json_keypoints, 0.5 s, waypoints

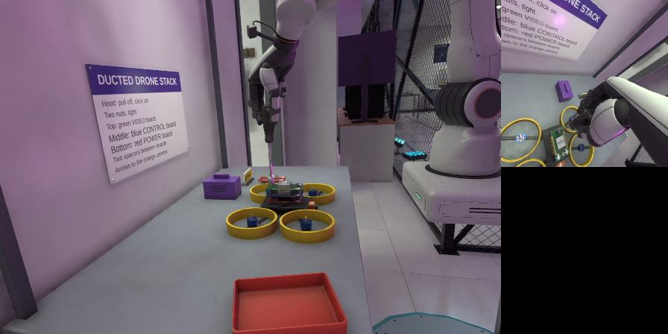R 572 70 1142, -2 0 -100, 69 -73 -1, 24, tips 16 42 176, 34 87 177, 9 88 178, -14 61 80, -31 60 72. Base. Camera 383 887 1215, 28 -93 -25, -96 -27 -8
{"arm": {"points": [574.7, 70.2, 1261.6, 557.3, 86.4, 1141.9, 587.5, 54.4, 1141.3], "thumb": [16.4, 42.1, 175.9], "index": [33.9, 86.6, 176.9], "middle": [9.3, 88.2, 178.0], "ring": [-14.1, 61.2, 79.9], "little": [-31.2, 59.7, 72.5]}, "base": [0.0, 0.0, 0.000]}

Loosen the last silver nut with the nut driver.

{"arm": {"points": [571.9, 69.4, 1265.8, 557.6, 71.8, 1145.8, 586.2, 67.5, 1145.8], "thumb": [20.5, 67.3, 167.9], "index": [32.2, 79.0, 174.5], "middle": [8.5, 72.0, 171.5], "ring": [-14.3, 61.5, 79.6], "little": [-30.2, 58.8, 72.6]}, "base": [0.1, -0.1, 0.000]}
